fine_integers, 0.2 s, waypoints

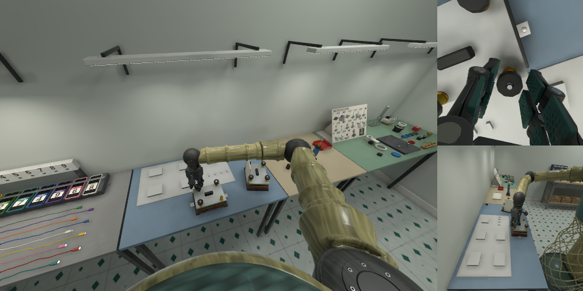R 653 -68 111, 1 0 -100, 62 78 1, 38. Base. Camera 131 -28 830, 73 -25 -64, -32 -95 0
65329,-6845,11116,10343,29609,61,3790,0,0,0

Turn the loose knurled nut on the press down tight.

65347,-6877,11092,3555,31173,-52,3792,-3,-2,-2
